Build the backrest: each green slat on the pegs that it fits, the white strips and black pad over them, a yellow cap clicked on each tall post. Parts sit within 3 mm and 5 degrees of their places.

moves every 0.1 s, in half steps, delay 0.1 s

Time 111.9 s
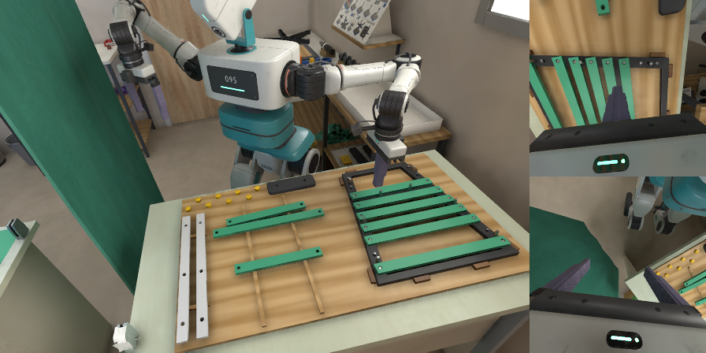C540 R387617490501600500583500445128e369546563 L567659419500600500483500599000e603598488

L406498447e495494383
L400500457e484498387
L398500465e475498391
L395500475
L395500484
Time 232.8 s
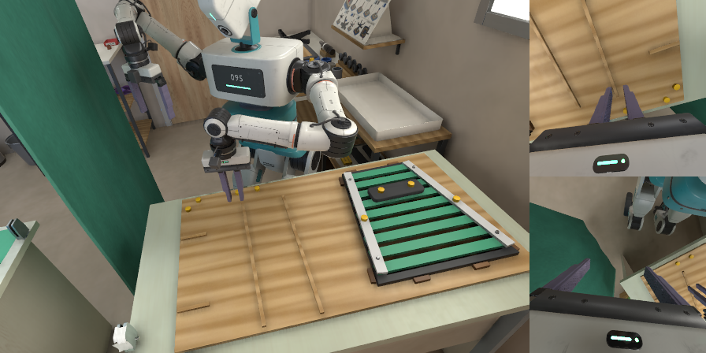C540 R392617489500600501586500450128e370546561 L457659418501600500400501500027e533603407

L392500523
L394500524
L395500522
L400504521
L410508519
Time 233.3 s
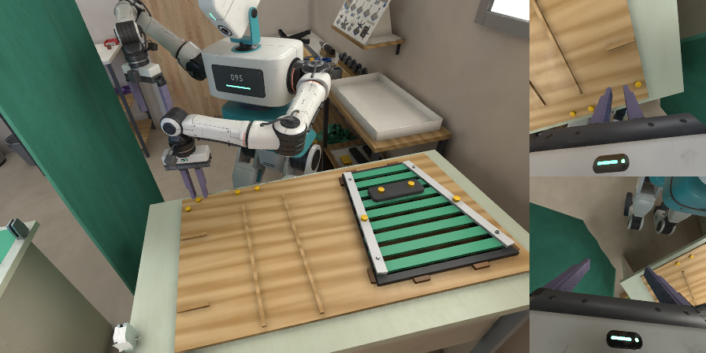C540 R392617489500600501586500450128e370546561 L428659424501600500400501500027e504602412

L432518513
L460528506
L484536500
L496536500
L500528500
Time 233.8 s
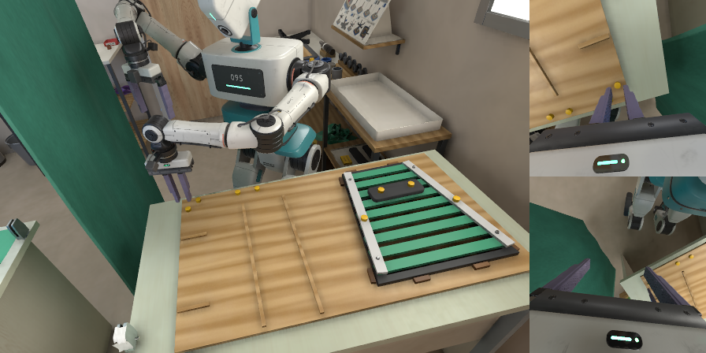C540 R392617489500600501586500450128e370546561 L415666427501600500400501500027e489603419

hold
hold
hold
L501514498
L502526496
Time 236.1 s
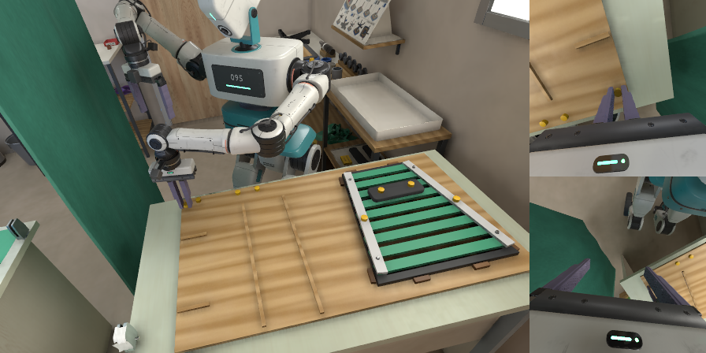C540 R392617489501600500586500450128e370546561 L416669426500600500400500499018e490607419

L557438474
L586474460
L600496454
L602500455
L600500454
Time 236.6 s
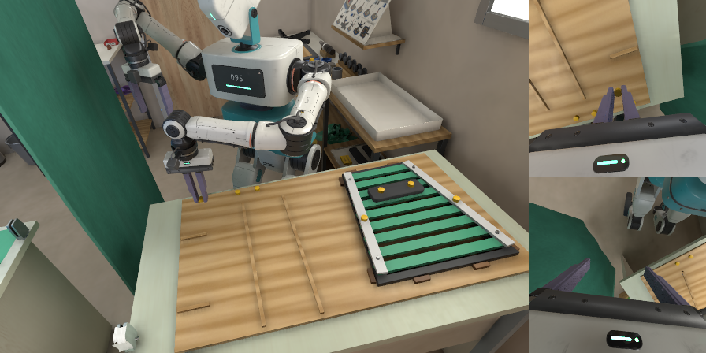C540 R392617489501600500586500450128e370546561 L436658417499600499400499499018e507601411

L601502452
L603502453
L602500455
L600500454
L600500454
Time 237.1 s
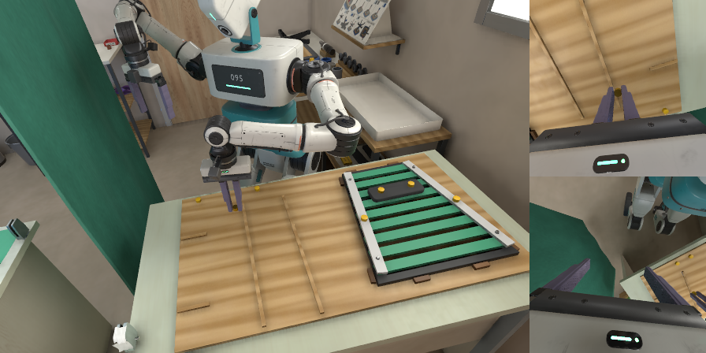C540 R392617489501600500586500450128e370546561 L464658405500600500400500499018e536602407

L601500452
L601500452
L600500454
L600500454
L600500454
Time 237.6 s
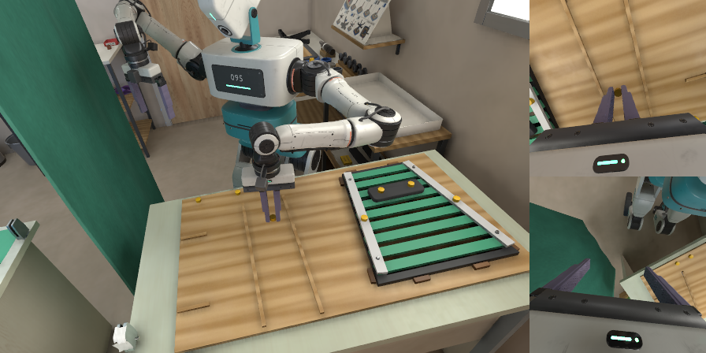C540 R392617489501600500586500450128e370546561 L491658392500600500400500499018e561602413

L598500453
L598500453
L601500452
L601500452
L600500454
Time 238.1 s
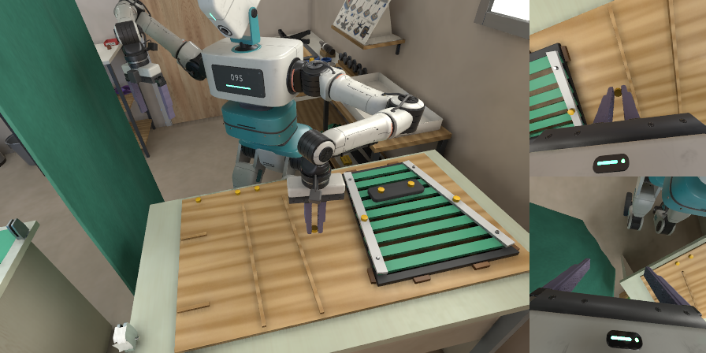C540 R392617489501600500586500450128e370546561 L519658379500600500400500499018e578600423

L600500454
L600500454
L598502453
L592504457
L570514468
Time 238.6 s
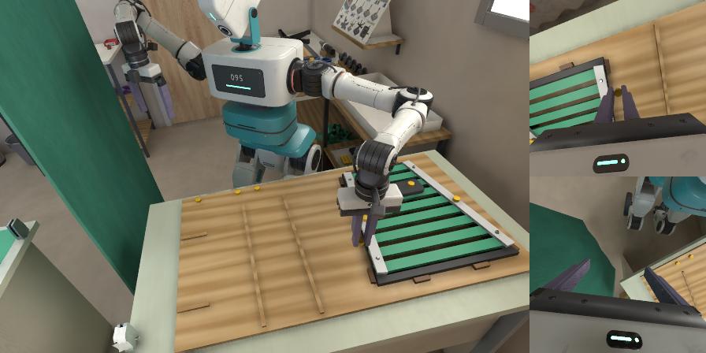C540 R392617489501600500586500450128e370546561 L546659367500600500400500499018e586599430

L543526480
L521532491
L507532495
L503520499
hold
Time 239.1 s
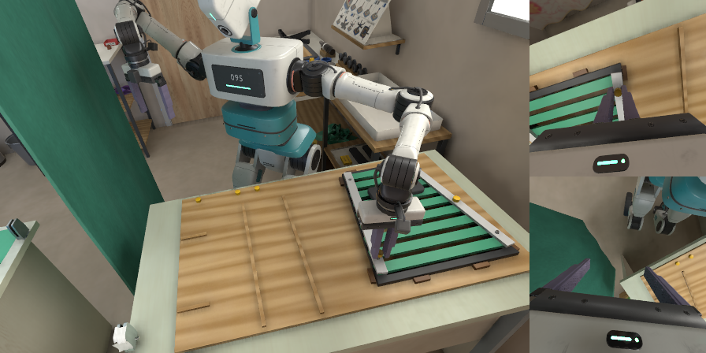C540 R392617489501600500586500450128e370546561 L555666363500600500400500499018e587600431

hold
L497500501
hold
hold
L498500499
L498502499
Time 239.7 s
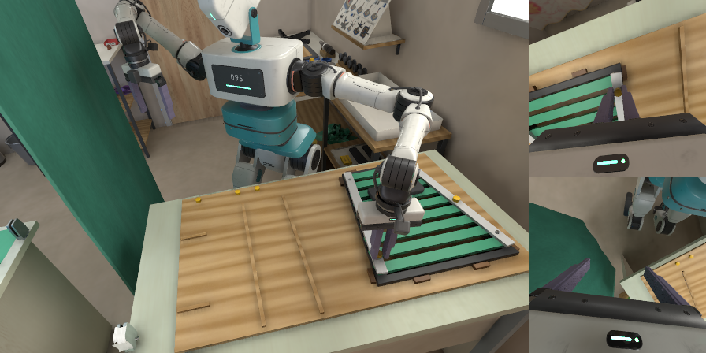C540 R392617489501600500586500450128e370546561 L555666363500600500400500499018e587600431

L498504499
L500506500
L500510500
L500512500
L500512500
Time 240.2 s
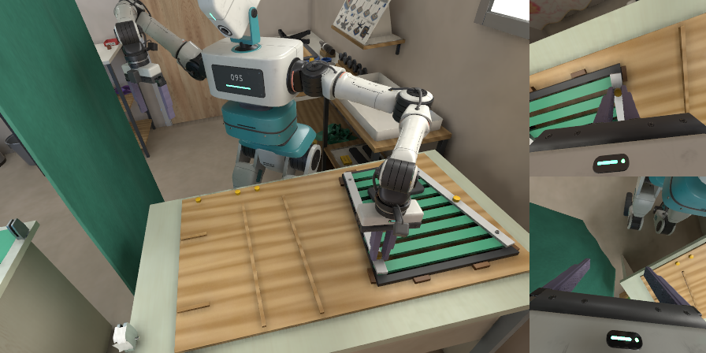C540 R392617489501600500586500450128e370546561 L555667363500600500400500499018e587600431

L500518500
L500522500
L501502498
hold
hold
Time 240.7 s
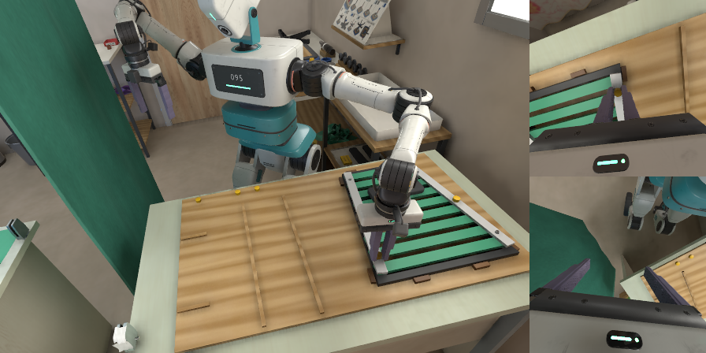C540 R392617489501600501586500450128e370546561 L555667363500600500400500499018e587600431

L499500502
hold
L500500500
hold
L499496502
L499492502
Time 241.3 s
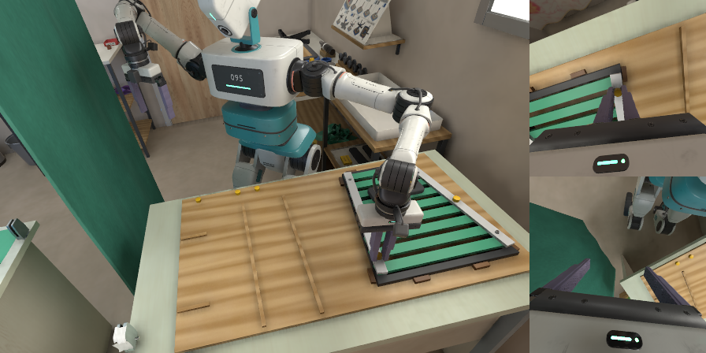C540 R392617489501600500586500450128e370546561 L555667363500600500400500499018e587600431

L500494500
hold
hold
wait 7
L501500498
hold
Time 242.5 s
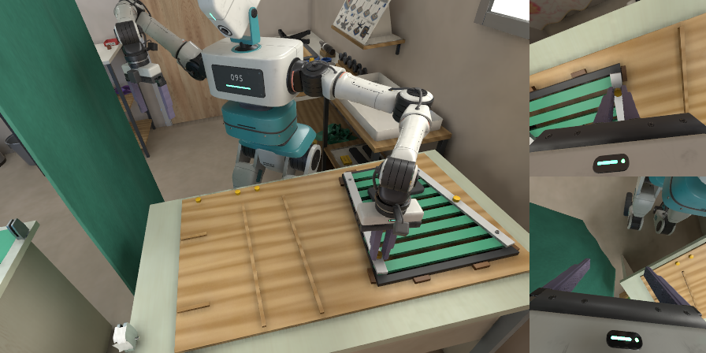C540 R392617489501600500586500450128e370546561 L555666363500600500400500499018e587600431

L501502498
L500506500
L500510500
L500510500
L500510500
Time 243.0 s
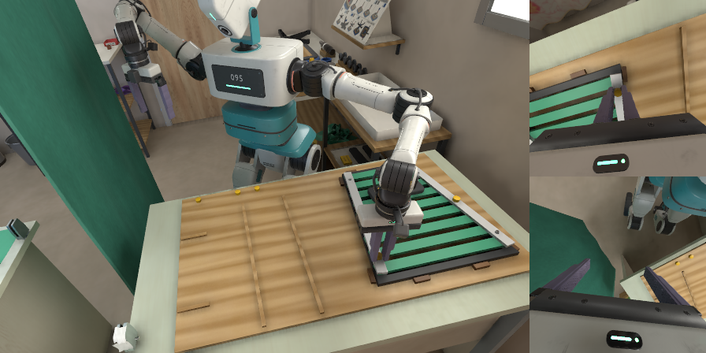C540 R392617489501600500586500450128e370546561 L555668363500600500400500499018e587600431

L499512502
L499518502
L499520502
L499526502
L501502498
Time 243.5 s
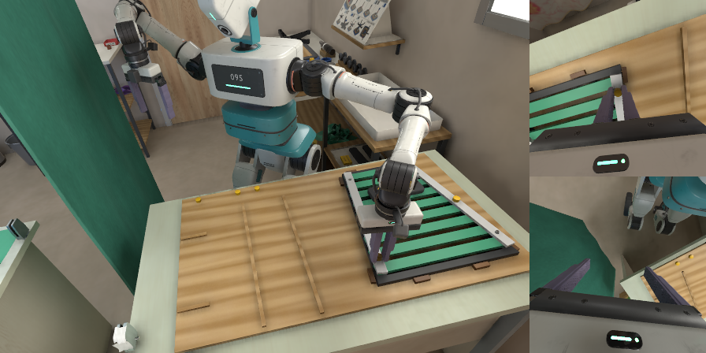C540 R392617489501600500586500450128e370546561 L555668363500600499400500499018e587601431

L500502500
L500500500
hold
hold
hold
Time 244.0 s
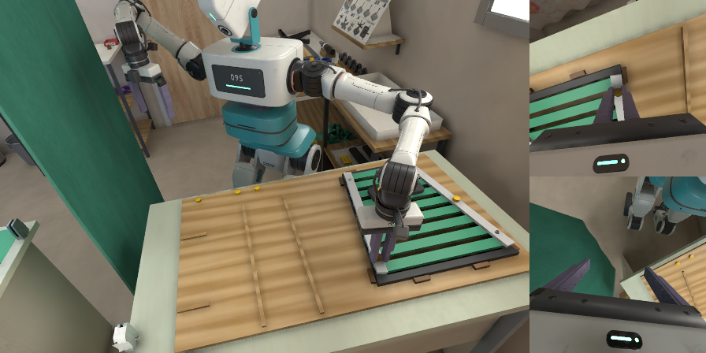C540 R392617489501600500586500450128e370546561 L555669363500600500400500499018e587601431

L500500500500500500510
L499500502
hold
hold
L500498500
